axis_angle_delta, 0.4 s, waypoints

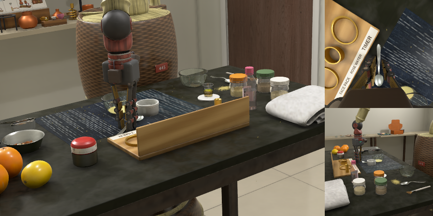R 498 -414 23, 1 0 -100, -92 -40 -1, 19. Camera 1656 -1291 540, -71 63 -32, 68 73 -6

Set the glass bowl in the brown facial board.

position: 0.0 0.0 0.4; rotation: -0.29 -0.95 -0.09 0.1; gripper: 2.6
